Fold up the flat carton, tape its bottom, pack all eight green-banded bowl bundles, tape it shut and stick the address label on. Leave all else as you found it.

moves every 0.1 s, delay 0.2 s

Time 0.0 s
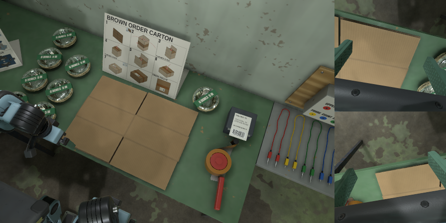C566 R461701250500600501408500539110e473670178 L398712314500600499408500539110e326674332

hold
R500499500 L500498500
R500495500e500495499 L500494500e502502502
R500489499e499489499 L500489499e504502503
R500485499e499484498 L500485499e504497502
R500481500e498479498 L500481500e503492500
R500477500e497476499 L500476500501500500500e503488499
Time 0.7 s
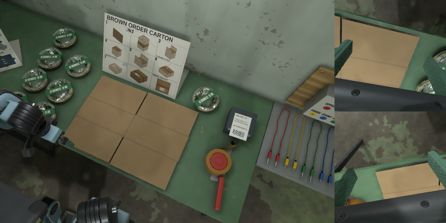C566 R461697250500600501408500539110e472666177 L398708314500600499408500539110e327674332

R499473500501500500500e496475499 L500473500e504486497
R499474500e496476499 L500474500e503485497
R500478500e498478499 L500479500e501486498
R500479500e498478499 L500480500e501485498
R500480500e498478499 L500479500e501484498
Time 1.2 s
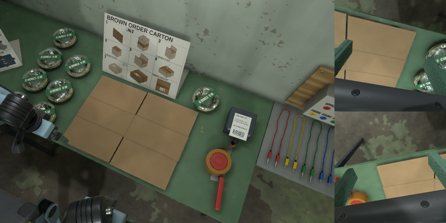C566 R461684250500600502408500539110e471653177 L398694313500600500408500539110e329666331

R500479500e498478499 L500479499e501484498
R500480500e499478499 L500480500e500484498
R500479500e498477499 L500479500e500482497
R500480500e498477499 L500479500e500482497
R500478499e498477498 L500478500e500482497
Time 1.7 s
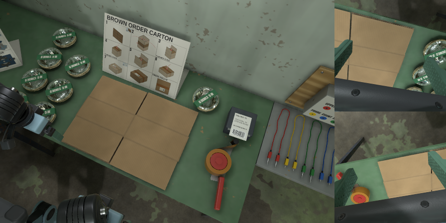C566 R461672250500600502408500539110e470641176 L398683313500600500408500539110e329657330

R500477499e498476498 L500477500501500499500e500481496
R500478500e498476498 L500478499e500481496
R499480500501500499500e498476498 L500479499e500482496
R499479500e498475497 L500478500e500481495
R500477499e497473497 L500477499e500479494
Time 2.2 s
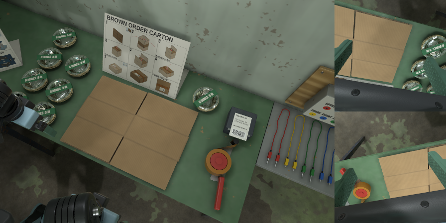C566 R461660249501600502408500539110e468628175 L398671313501600501408500539110e329647327

R500477499e497472498 L500477499e500479493
R500478500e496471498 L500477500e499479492
R500480500e497472498 L500480500e499481492
R500481500e497472498 L500481501e499483491
R500482501e496471498 L500482501e499483489
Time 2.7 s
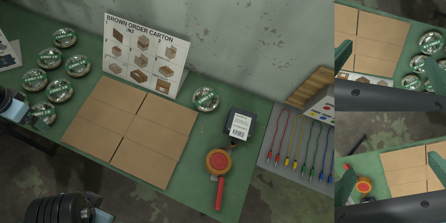C566 R461649249501600502408500539110e467613174 L398659313501600501408500539110e329636323

R500486501499500501500e496472499 L500487501e498486488
R501492502e498479501 L501494501499500501500e500493490
R502497502499500500500e500490502 L501499502e502501494
R501502502499500500500 L501503502499500500500
hold
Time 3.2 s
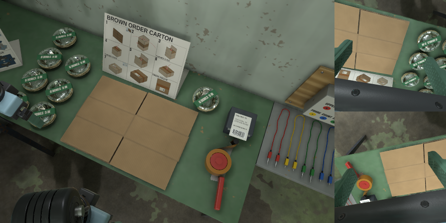C566 R461643250500600501408500539110e465600174 L398654314500600500408500539110e329631318

L500498500500500500500
L499497499
hold
B503499500
B510495500
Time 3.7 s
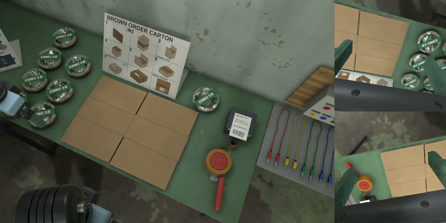C566 R461643250500600501408500539110e466601174 L398654314500600499408500539110e329632318

B521489499
B533483499
B543479498
B550475498
B555473498
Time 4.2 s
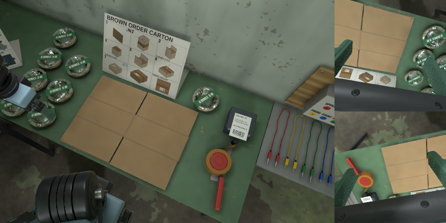C566 R472643259501600501408500539110e477601183 L410654323500600499408500539110e341632328

B557471498
B557471498
B555473498
B550475498
B543478499
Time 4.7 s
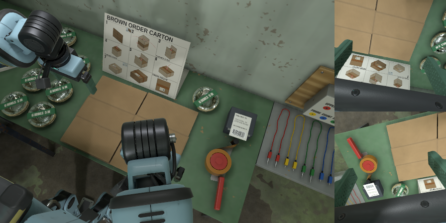C566 R499643280500600501408500540110e502601204 L437654345500600499408500540110e367631350

B534483499
B525488499
B513494499
hold
hold
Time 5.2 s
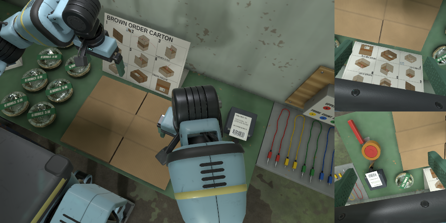C566 R513643292500600500409500541110e516601216 L452654357500600499408500540110e382631362

hold
hold
hold
hold
hold
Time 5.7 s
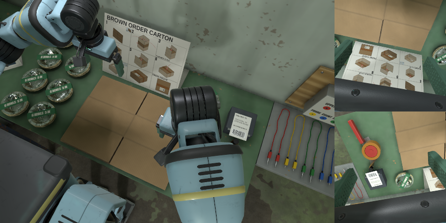C566 R512643291500600501409500541110e516601215 L451654356500600499408500540110e382631362

hold
hold
hold
R527504515510502492460 L514510526505501488460e483497509
R553507530520504485460 L527519552512503475500e470504518
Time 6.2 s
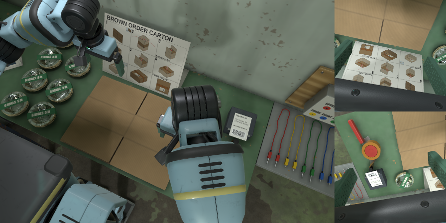C566 R512643291500600501409500541110e516601216 L451654356500600499408500540110e382631362

R565506535524504481460 L529519567517505471500e466516521
R566501535525503479470 L526513569520506472500e467523519
R567495534526502477500 L519506571525507473500e465525518
R566490533526500475500 L512500569530508475500e463525516
R560485531525497473500 L503495564533508478500e462523513
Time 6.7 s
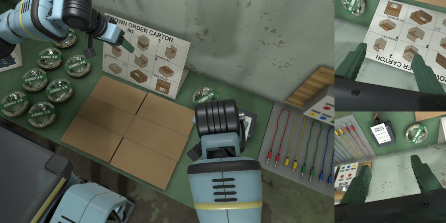C566 R545644308533586539413512548060e523613212 L463662389546585528419526553070e365639371

R553482530523494472500 L496491558536508482500
R543479529521492471500 L490487549537509486500
R533479528519490471500 L486486539538509489500
R519480527517488470500e512543503 L483486529539508492500
R508483527515486470500e510541506 L480486519540508495500
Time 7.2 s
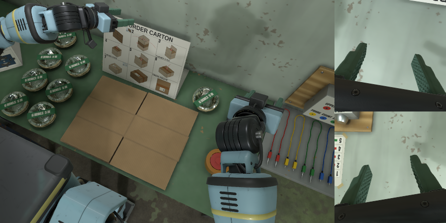C566 R570635324558540571419535547060e530632211 L460657418572538558436504576070e346651376

R495487528513483470500e506532505 L479487508540508498500
R484492528510482470500e505524506 L479490500539508500500
R472499528507480469500 L479493491539508502500
R463507528504479470500 L479497484539508504500
R454516527502478470500 L480502476539509506500
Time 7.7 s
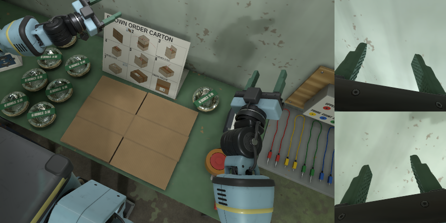C566 R566630339541494591435568534060e534648214 L450652421582494557448450569070e330664375

R448525525500477470500 L481507471538509507500
R445534523497477471500 L482513466538510508500
R445538520496478472500 L483518462537510509500
R446542516495479473500 L483524459536511511500
R449546513493481474500 L483529458535511511500e485543473
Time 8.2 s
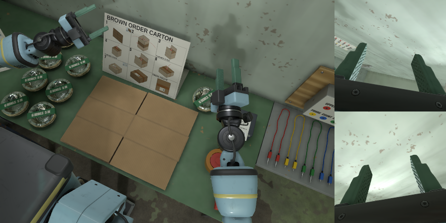C566 R539645352494487599470595511060e536663221 L440657405593476530468409526070e316682367

R452549510492481474500e503503515 L482535456535512512500e487542470
R454554507491481475500e503503517 L480541455534513513500e485532473
R458558505490482475500 L482542457534515513500e485518480
R461562503489483474500 L485541460534516513500e487507488
R467562501488484472500 L488537466534517512500
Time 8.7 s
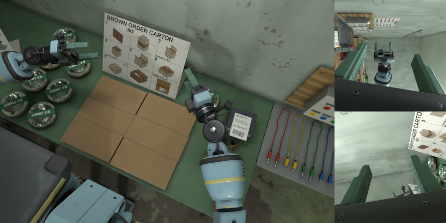C566 R513673357460513591518598493060e537667230 L430676381600493495491405469070e307699354

R473566499486485470500 L489538470534518513500
R495560494486489468500 L488539476533518513500
R519551487486494466500 L486541482533518514500
R537543482486498464500 L482544488532518515500
R545538480485500464500 L477545493531518516500
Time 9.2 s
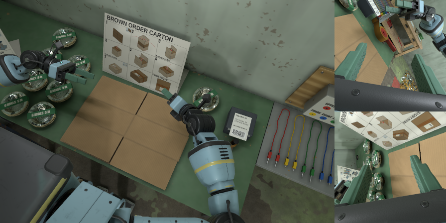C566 R506705355461558572570569482060e537667239 L424697367591528470492439421070e304696354

R539536469478500473500 L472546500530518517500
R527535454470500482500 L468545506530518519500
R518530441465500489500 L464542513528518521500
R514525435463500492500 L462540517527517522500
R510522442468500494500 L467538517522514520500
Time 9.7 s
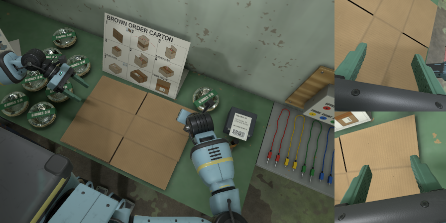C566 R523724335494593536591520464060e538665239 L408721367562572471474484405070e302689357

R506524456476500496500 L477537514517511516500
R503533475486500498500 L494539505509506510500
R501542491 L510542496503502504500
R499547498499500501500 L518543492
R499545500e497513509 L519540492
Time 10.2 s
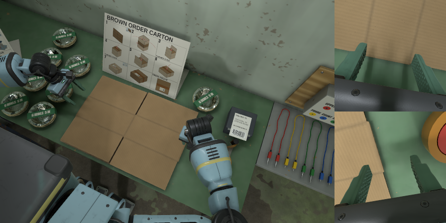C566 R527740315500600500591500460060e537668241 L400743372539591483460500409070e305691358

R499529500 L512526494
hold
L500500501
hold
L500500500
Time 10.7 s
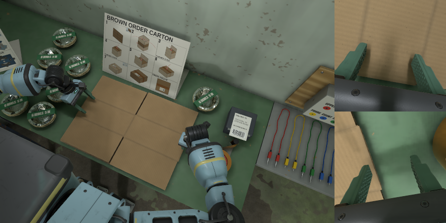C566 R527753315500600500592500460060e536672244 L405754369539591483460500408070e310696357

Re501495503
Re502490505
R500500501e503487506
Re503487507
R499500500e502487507
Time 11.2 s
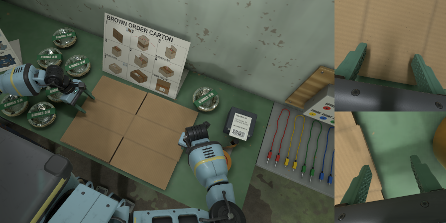C566 R527753315500600500591500460060e537668245 L405754369539591483460500408070e310696357

Re502486507
Re501486508
Re501486509
R501499501500500500500e501485509
R500501499e501486509
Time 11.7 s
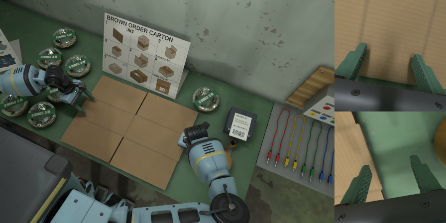C566 R527753316500600501592500460060e538661249 L405754370539591483460500408070e310696357

Re500485510
Re499484511
Re498484513
Re498484513
R500500500e498483513
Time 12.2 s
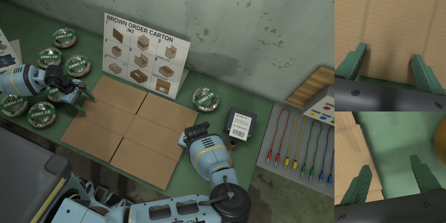C566 R527753315500600500591500460060e538652255 L405754369539591483460500408070e310696357

R499501499e497483515
Re496485514
R500499500
hold
hold
